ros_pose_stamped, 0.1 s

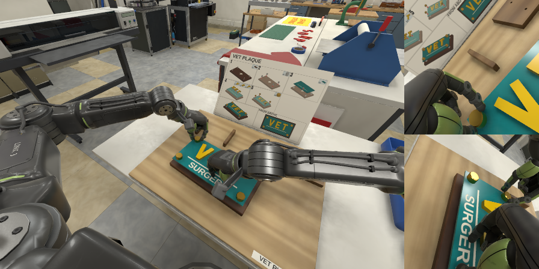R 359 95 71, 1 0 -100, 49 87 0, 19, tips 15 23 124, 15 71 125, 6 44 75, -10 40 66, -21 39 60. L 496 229 77, 0 1 -100, -87 49 0, 3, tips 3 -33 125, 29 -58 125, 7 -45 70, -10 -41 62, -22 -40 56. Base. Camera 94 33 528, 65 29 -70, 40 -92 0
right_pose: {position: {x: 0.3593, y: 0.0955, z: 0.0714}, orientation: {x: 0.252, y: 0.968, z: 0.001, w: 0.006}}
right_gripper: {position: 0.0193}
right_thumb: {thumb_x: 0.0149, thumb_y: 0.0230, thumb_z: 0.1244}
right_index: {index_x: 0.0149, index_y: 0.0710, index_z: 0.1254}
right_middle: {middle_x: 0.0064, middle_y: 0.0436, middle_z: 0.0745}
right_ring: {ring_x: -0.0096, ring_y: 0.0401, ring_z: 0.0664}
right_little: {little_x: -0.0212, little_y: 0.0389, little_z: 0.0597}
left_pose: {position: {x: 0.4956, y: 0.2292, z: 0.0775}, orientation: {x: -0.505, y: 0.863, z: 0.004, w: 0.002}}
left_gripper: {position: 0.0034}
left_thumb: {thumb_x: 0.0026, thumb_y: -0.0328, thumb_z: 0.1246}
left_index: {index_x: 0.0289, index_y: -0.0577, index_z: 0.1251}
left_middle: {middle_x: 0.0069, middle_y: -0.0448, middle_z: 0.0697}
left_ring: {ring_x: -0.0096, ring_y: -0.0412, ring_z: 0.0620}
left_little: {little_x: -0.0218, little_y: -0.0398, little_z: 0.0559}
base: {forward: 0.0000, left: 0.0000, turn_left: 0.000}

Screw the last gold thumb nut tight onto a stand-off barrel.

right_pose: {position: {x: 0.3592, y: 0.0939, z: 0.0561}, orientation: {x: 0.254, y: 0.967, z: 0.000, w: 0.005}}
right_gripper: {position: 0.0180}
right_thumb: {thumb_x: 0.0169, thumb_y: 0.0255, thumb_z: 0.1252}
right_index: {index_x: 0.0141, index_y: 0.0731, index_z: 0.1260}
right_middle: {middle_x: 0.0063, middle_y: 0.0436, middle_z: 0.0746}
right_ring: {ring_x: -0.0096, ring_y: 0.0401, ring_z: 0.0666}
right_little: {little_x: -0.0210, little_y: 0.0389, little_z: 0.0597}
left_pose: {position: {x: 0.4971, y: 0.2294, z: 0.0761}, orientation: {x: -0.505, y: 0.863, z: 0.003, w: 0.001}}
left_gripper: {position: 0.0069}
left_thumb: {thumb_x: 0.0015, thumb_y: -0.0299, thumb_z: 0.1246}
left_index: {index_x: 0.0295, index_y: -0.0616, index_z: 0.1251}
left_middle: {middle_x: 0.0069, middle_y: -0.0448, middle_z: 0.0689}
left_ring: {ring_x: -0.0096, ring_y: -0.0412, ring_z: 0.0612}
left_little: {little_x: -0.0216, little_y: -0.0398, little_z: 0.0560}
base: {forward: 0.0001, left: 0.0000, turn_left: -0.001}
